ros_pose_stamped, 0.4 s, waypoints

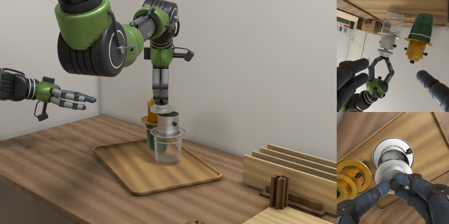R 593 -4 191, 0 0 -100, -80 -60 0, 5, tips 0 -12 145, 12 12 146, -12 9 147. L 499 197 161, 49 -85 -17, 84 52 -16, 68, tips 0 43 146, 12 -42 147, -12 -42 147. Base. Camera -383 -857 532, 73 62 -28, 65 -76 1
right_pose: {position: {x: 0.5927, y: -0.0036, z: 0.1907}, orientation: {x: 0.893, y: -0.450, z: 0.001, w: 0.001}}
right_gripper: {position: 0.0053}
right_thumb: {thumb_x: 0.0000, thumb_y: -0.0121, thumb_z: 0.1453}
right_index: {index_x: 0.0115, index_y: 0.0115, index_z: 0.1464}
right_middle: {middle_x: -0.0115, middle_y: 0.0091, middle_z: 0.1470}
left_pose: {position: {x: 0.4993, y: 0.1975, z: 0.1612}, orientation: {x: 0.327, y: 0.692, z: -0.365, w: 0.530}}
left_gripper: {position: 0.0677}
left_thumb: {thumb_x: 0.0000, thumb_y: 0.0428, thumb_z: 0.1457}
left_index: {index_x: 0.0115, index_y: -0.0418, index_z: 0.1466}
left_middle: {middle_x: -0.0115, middle_y: -0.0422, middle_z: 0.1467}
base: {forward: 0.0000, left: 0.0000, turn_left: 0.000}

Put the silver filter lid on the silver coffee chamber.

right_pose: {position: {x: 0.6014, y: -0.0175, z: 0.1761}, orientation: {x: 0.893, y: -0.451, z: 0.002, w: -0.002}}
right_gripper: {position: 0.0000}
right_thumb: {thumb_x: 0.0000, thumb_y: -0.0064, thumb_z: 0.1434}
right_index: {index_x: 0.0115, index_y: 0.0084, index_z: 0.1453}
right_middle: {middle_x: -0.0115, middle_y: 0.0051, middle_z: 0.1453}
left_pose: {position: {x: 0.4988, y: 0.1976, z: 0.1613}, orientation: {x: 0.327, y: 0.692, z: -0.365, w: 0.530}}
left_gripper: {position: 0.0684}
left_thumb: {thumb_x: 0.0000, thumb_y: 0.0435, thumb_z: 0.1457}
left_index: {index_x: 0.0115, index_y: -0.0421, index_z: 0.1467}
left_middle: {middle_x: -0.0115, middle_y: -0.0419, middle_z: 0.1467}
base: {forward: -0.0004, left: -0.0002, turn_left: 0.000}
